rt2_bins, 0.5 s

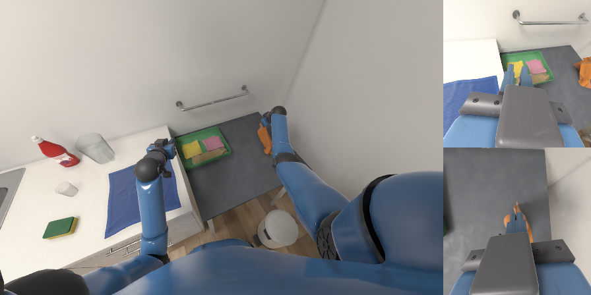R 776 -419 951, 55 -4 -83, 29 -93 24, 2. L 562 141 1127, 88 -12 -46, -14 -99 0, 16. Base. Head -10 52. Camera 105 -13 1630, 60 -11 -79, -17 -98 0

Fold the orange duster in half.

0 112 139 180 111 128 163 246 128 128 128 128 128 128 212 128 128 128 128 128
